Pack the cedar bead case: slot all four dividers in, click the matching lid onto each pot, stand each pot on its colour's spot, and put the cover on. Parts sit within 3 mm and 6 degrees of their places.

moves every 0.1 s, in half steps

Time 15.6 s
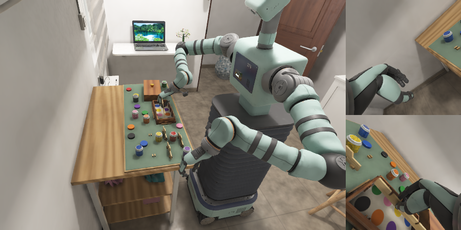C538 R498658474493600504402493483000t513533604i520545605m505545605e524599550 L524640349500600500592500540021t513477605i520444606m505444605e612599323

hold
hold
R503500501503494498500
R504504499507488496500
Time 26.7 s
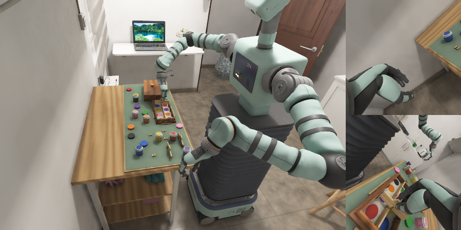C538 R496656490489599491523493403000t512533605i520545606m505545606e536588568 L524640349500600500592500540021t513477605i520444606m505444605e612599323

R504504499
R506500501
R501500502501500494500
R497502499502500489500
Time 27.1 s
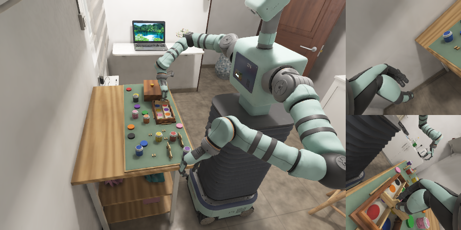C538 R496657490491599491523493403000t512533605i520545606m505545606e536589568 L524639349500600500592500540021t513477605i520444606m505444605e612599323

R496502498503500486500
R494500499503500486500
hold
R500498500
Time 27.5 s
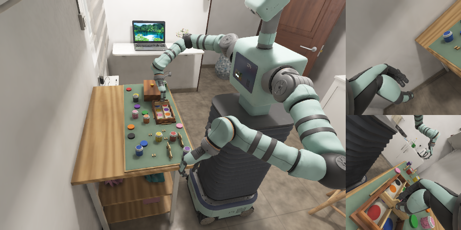C538 R495657490500600492522493403000t512533605i520545606m505545606e534590565 L524640349500600500592500540021t513477605i520444606m505444605e612599323

R503498501
hold
Rt501510497i499495498m500494497
R501498502t502513496i499493497m500493496
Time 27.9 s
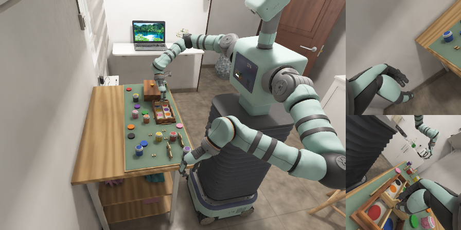C538 R495657490500600493522493403000t512533605i520545606m505545606e534590565 L524640349500600500592500540021t513477605i520444606m505444605e612599323

R501500502497500499500t502513495
R501506502
R501514502
R503520501
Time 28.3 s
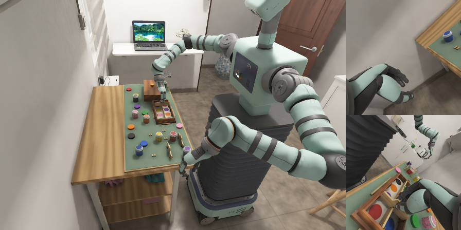C538 R495660490500600491522491403000t513533605i520544605m506544606e534592565 L524640349500600500592500540021t513477605i520444606m505444605e612599323

R503520501
R503512501
Re495496496
hold
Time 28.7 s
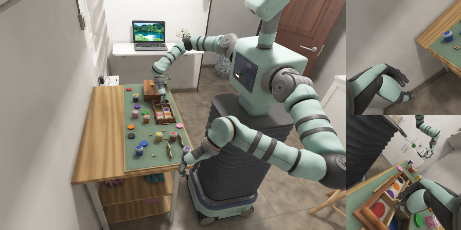C538 R495663490500600491522492403000t513533604i520544605m506544606e534593564 L524640349500600500592500540021t513477605i520444606m505444605e612599323

hold
R501496502t501510497i499496498m499495497 L500496536501502502500
Rt500503499i500499499m500498499 L498496572501504502500
Rt500499500i500501500m500501500 L498496593502506503500
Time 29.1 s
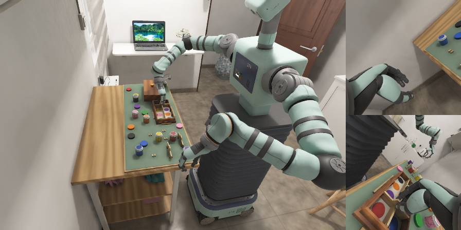C538 R495663490500600491522492403000t513532605i521545605m506545606e533592564 L524640356499600501592501539021t513477605i520444606m505444605e609602324

R503496501t500499500i500501500m500501500 L499496605503508505500
Rt500498500i500502500m500502500 L498498608503510505500
Rt500498500i500502500m500502500 L497498609503510505500
R500494500t500495500i500506500m500507500 L497498609503508505500
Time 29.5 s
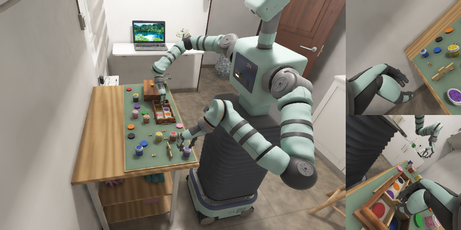C538 R495662490500600491522492403004t513530605i521547605m506547606e533592564 L523640380495600503594504533021t513477605i520444606m505444605e595612330

R500492500t500490500i500511500m500511500 L499502609505508504500
R503480501t500486500i500515500m500515500 L498510608505508504500
R503464501500504500500t500483499i499517500m499517499 L499522605503508505500
R501456502500516500500t500486499i499514500m499514499 L499540598503508505500
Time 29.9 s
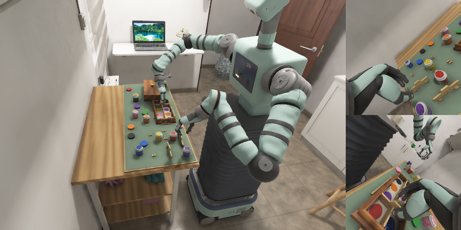C538 R495658490500600491521492403033t512516605i521562605m506562606e534590565 L522643404492600505596506527021t513477605i520444606m505444605e580623344

R501454504502530499500t500492500 L499556583503508505500
R497454509501536497500 L503564554503508505500
R492456513501538497500 L504564527504508502500
R490460517501538497500 L503540508
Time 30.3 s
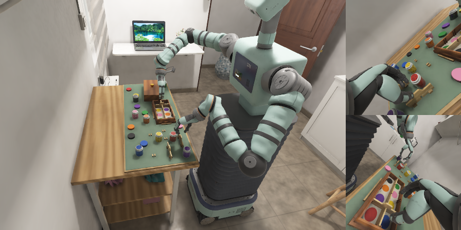C538 R494649492499600493495493400050t512508605i520571605m505571605e538581570 L522656418490599508597508522021t513477605i520444606m505444605e579631352

R486466522500536500500 L502512499
R483472528500536500500 L501500497501500502500
R483474531501536497500
R481478532501538497500
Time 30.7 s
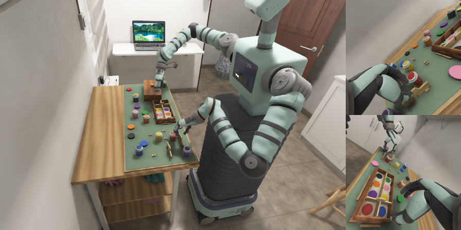C538 R490643498498600493468493406050t512508605i520571605m505571605e542574574 L522658418489599508597509521021t513477605i520444606m505444605e580631352

R479484533502538499500
R479486533502536499500
R478488535502536499500
R478490535502538499500
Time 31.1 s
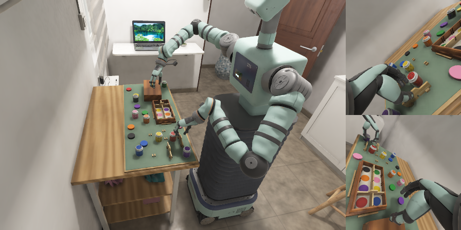C538 R485640506498600495442494419050t512508605i520571605m505571605e546570576 L522658418489599508597509521021t513477605i520444606m505444605e580631352

R478492535502538499500
R479494536502538499500
R479494536502538499500
R478496535502536499500
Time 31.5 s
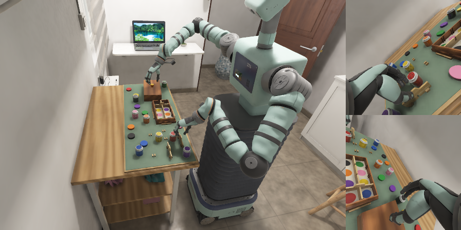C538 R479640515498600496421496439050t512508605i520571605m505571605e548568577 L522658418490599508597509521021t513477605i520444606m505444605e580631352

R478496535502536499500
R479496536502538499500
R479496536502538499500e495498496
R478496535503538501500e491498494
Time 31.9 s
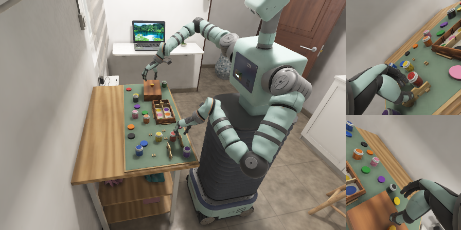C538 R474640523499600497407498463050t512508605i520571605m505571605e548567577 L522658418489599508597509521021t513477605i520444606m505444605e580631352

R478496535503538501500
R478498535502538499500 L504498499
R478496535502536499500
R478496535502536499500
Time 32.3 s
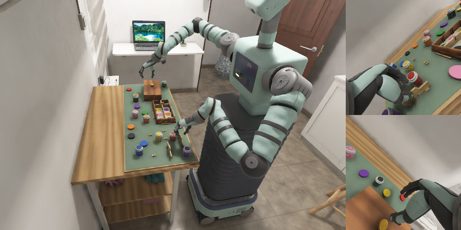C538 R469640531499600499400499491050t512508605i520571605m505571605e547568576 L522658418489599508597509521021t513477605i520444606m505444605e581631352

R478496535502538499500
R479496536502538499500
R481496532502534499500
R489496520503520501500
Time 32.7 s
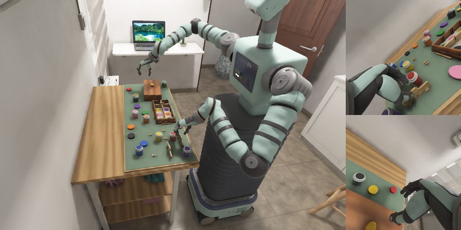C538 R463640539500600499402501519050t512508605i520571605m505571605e544569575 L522658418490599508597509521021t513477605i520444606m505444605e581631352

hold
hold
R503496498500500500500
hold
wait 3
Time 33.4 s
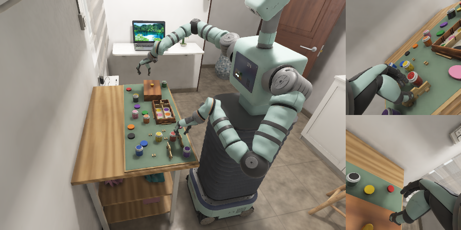C538 R463640540500600500402500522050t512508605i520571605m505571605e544569574 L522658418490599508597509521021t513477605i520444606m505444605e581631352

R503496498 L501498497
hold
hold
hold
L505512494t500495500i500506500m500505500
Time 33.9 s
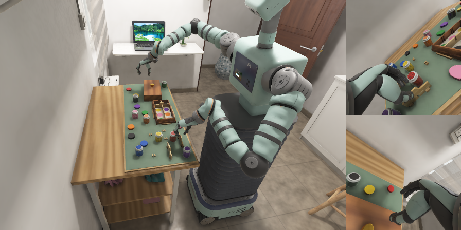C538 R463640540500600500402500522050t512508605i520571605m505571605e544569574 L522658417490599508597509521021t513477605i520444606m505444605e581631352

L507524493
R502496496 L507522496t500495500i500506500m500505500
L503516498t500495500i500506500m500506500
L500508500t500495500i500506500m500505500
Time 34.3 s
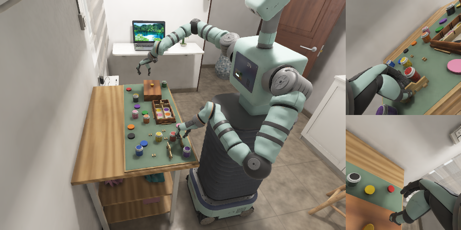C538 R463640540500600500402500522050t512508605i520571605m505571605e544569574 L523663417490599508597508521009t513472605i520451606m505450606e583632351

L498500501t500495500i500507500m500506500
Lt500495500i500506500m500506500
Lt500498500i500503499m500502500
Lt500494498i499504498m500501498
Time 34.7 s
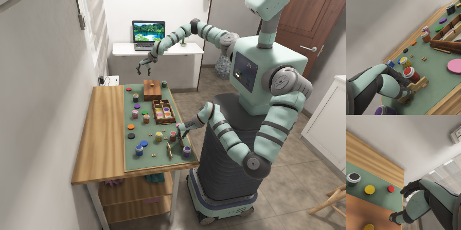C538 R463640540500600500402500522050t512508605i520571605m505571605e544569574 L522664417490599508597509521001t513469605i521456606m505455606e583632351

Lt501491496i498504498m500502497
hold
Lt501491497i499506498m500504499
L502492499
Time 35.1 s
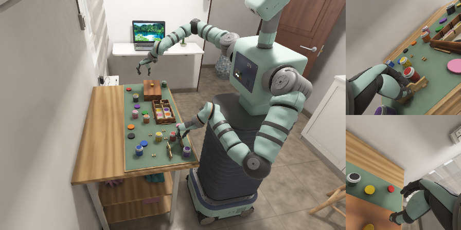C538 R463640540500600500402500522050t512508605i520571605m505571605e544569574 L522664417490599508597509521000t513468604i520455606m506455605e583632351

L500472500500506500500
L499450503498516501500e475474485
L497444514498526501500e464464483
L489446527498534501500e460462491
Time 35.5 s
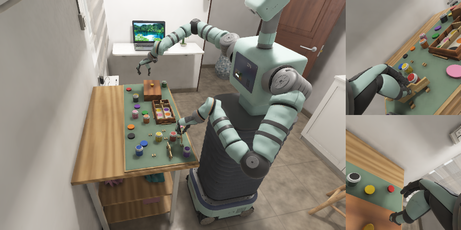C538 R463640540500600500402500522050t512508605i520571605m505571605e544570574 L521655419490599509599509510000t513468605i521457606m506455605e578627349

L484456540497538499500e455464502
L480468550497538499500
R503496501 L479480555498538501500
L476488557498538501500
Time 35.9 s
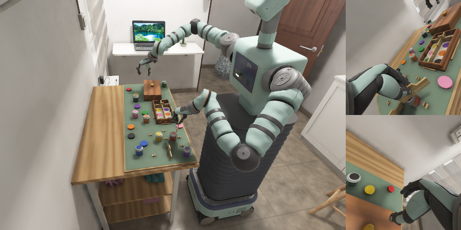C538 R463640540500600500402500522050t512508605i520571605m505571605e544569574 L517649429492599509598509481000t513468605i521457606m506455606e568621351

L477494559498538501500
L476496557498540501500
L476496557498540501500
L477496559498538501500
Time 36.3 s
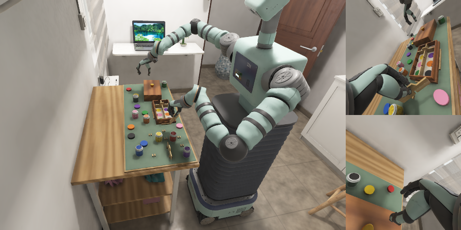C538 R463640540500600500402500522050t512508605i520571605m505571605e544569574 L511648442495600508588509453000t513468605i521457606m506455606e559617358

L477498559498538501500
L477498559499538503500
L477498559499538503500
L476500557498538501500
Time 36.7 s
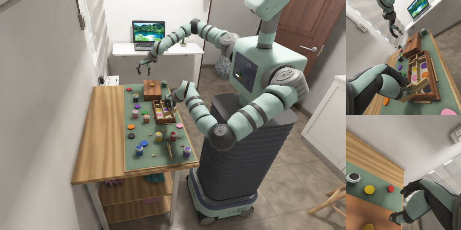C538 R463640540500600500402500522050t512508605i520571605m505571605e544569574 L506648456496600507570508429000t513468605i521457606m506455606e551613367

L476500557498538501500t502491497m499504498
L476502557498538501500
L477504559498538501500
L479508558498538501500
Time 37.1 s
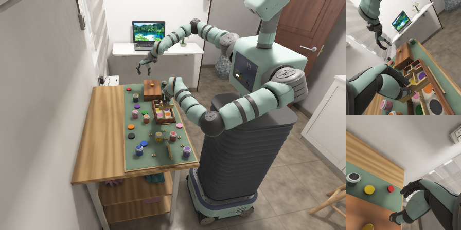C538 R463640540500600500402500522050t512508605i520571605m505571605e544569574 L500649469498600506546506412000t513468605i521457606m505455605e544608380

L482514551498536501500
L483520543498532501500
L492512524501520502500
hold
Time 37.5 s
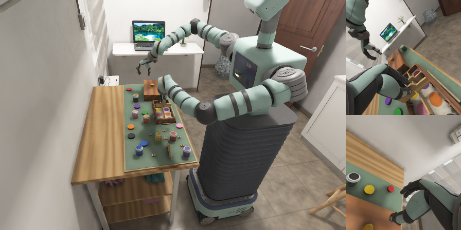C538 R463640540500600500402500522050t512508605i520571605m505571605e544569574 L497653478499600505525505403000t513468605i521457606m505455605e542608392

L503498498
hold
hold
L503500498501496504500
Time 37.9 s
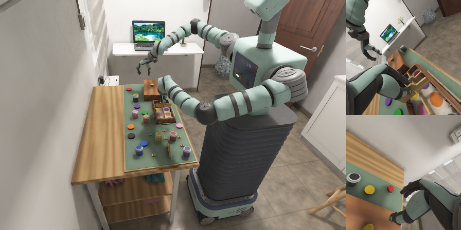C538 R463639540500600500402500522050t512508605i520571605m505571605e544569574 L497653478499600506525506403000t513468605i521457606m505455605e542608392

L504502495502494506500
L504502495503496505500
L503504498
L502506499
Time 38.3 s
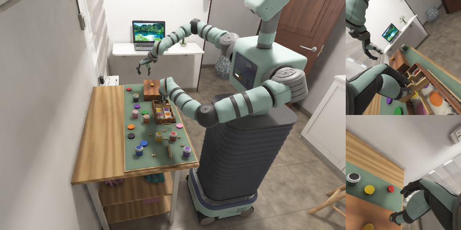C538 R463640540500600500402500522050t512508605i520571605m505571605e544569574 L497655478495600507527508404000t513468605i521457606m505455605e543610390

L503506501
L506502501t503490497
L506498498499500498500
L502500496501500494500
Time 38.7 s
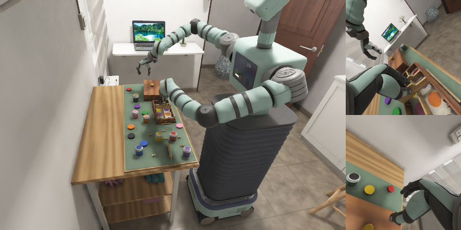C538 R463640540500600500402500522050t512508605i520571605m505571605e544569574 L497656478496600507527508404000t514468605i521456606m505455605e543610391

L498502497502500489500
L496502498503500486500
L496502498504500488500
L499500498503500493500
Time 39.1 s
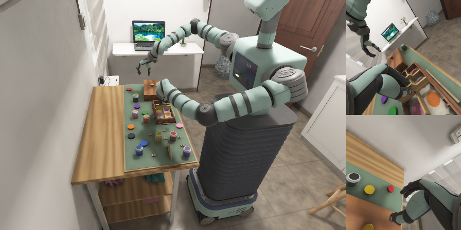C538 R463640540500600500402500522050t512508605i520571605m505571605e544569574 L496657478505599509528507404000t514468605i521456606m505455605e543610393

hold
R503496498
hold
Lt502488496i497506498
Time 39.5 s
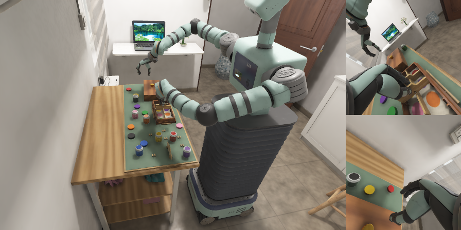C538 R463640540500600500402500522050t512508605i520571605m505571605e544569574 L496657478506599509528507404000t514468605i521456606m505455605e543611393

L502498499501502497500t503486495i497508497m499506497
L501500497t503486495
L501506497499502498500
L502514499
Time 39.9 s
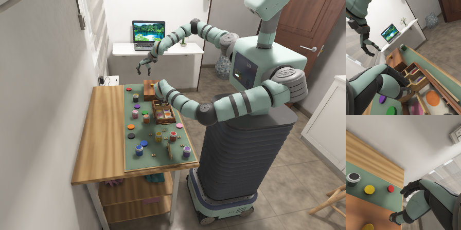C538 R463640540500600500402500522050t512508605i520571605m505571605e544569574 L496658478508599509527507404000t513468605i521456606m505455605e543611395

L504518499
L503518498
L503510498
hold
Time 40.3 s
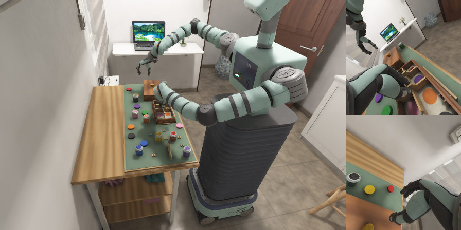C538 R463640540500600500402500522050t512508605i520571605m505571605e544569574 L496662478508599509527506404000t513468605i521456606m505455605e544613396

hold
Lt502489497i498506498m500505498
L502494499t501496499i499502499m500502499
Lt500501500i500499500m500499500
Lt500501500i500499500m500499500
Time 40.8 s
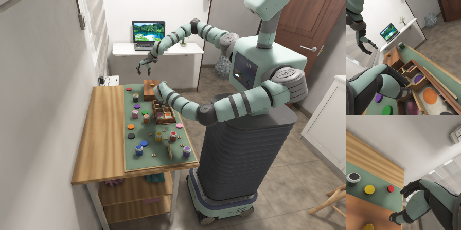C538 R463640540500600500402500522050t512508605i520571605m505571605e544569574 L496662478508599509527506404001t513469605i520455606m505454606e544613396

Lt500502500i500498500m500498500
L503496498t500502500i500498500m500497500
L503494498t500505500i500493500m500494500
L503492498t500508500i500489500m500491500
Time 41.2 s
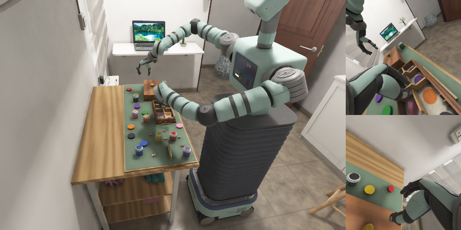C538 R463640540500600500402500522050t512508605i520571605m505571605e544569574 L496662478508599509527506404007t513472605i520452606m505451606e544612396

L502478499t500506500
L503466493500498500500i500495500
L507472471500484500500
L513484448497472499500
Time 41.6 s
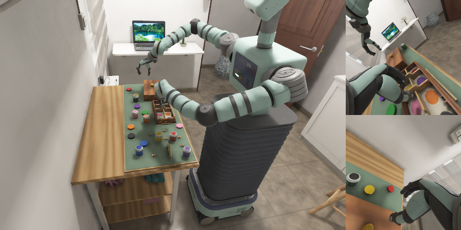C538 R463640540500600500402500522050t512508605i520571605m505571605e544569574 L496657475507599509532506405021t513477605i520444606m505444606e543611391

L514490435497466499500
L513494433497464499500
L514494435497464499500
L514496435497464499500
